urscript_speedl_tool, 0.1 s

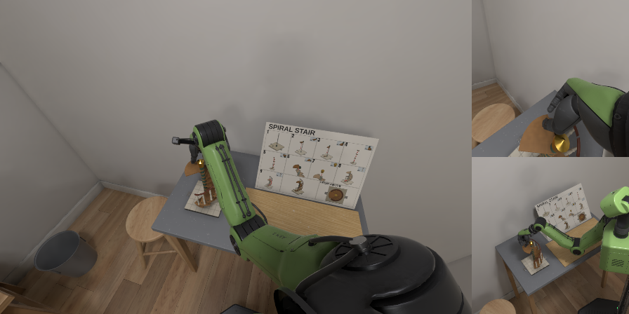R -158 502 486, -28 96 -4, -17 0 99, 8, tips 15 31 124, 16 63 125, 6 44 74, -10 40 66. Base. Head -29 46. Camera 724, 0 72 70, 100 0 0

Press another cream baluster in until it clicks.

speedl(in_tool([0.004, 0.001, 0.007, 0.00, 0.00, 0.00]), a=5)
rq_move(234)
set_thumb([0.000, 0.000, 0.000])
set_index([0.000, 0.000, 0.000])
set_middle([0.000, 0.000, 0.000])
set_ring([0.000, 0.000, 0.000])
set_base([0.000, 0.000, 0.00])
set_head([0.00, 0.00])
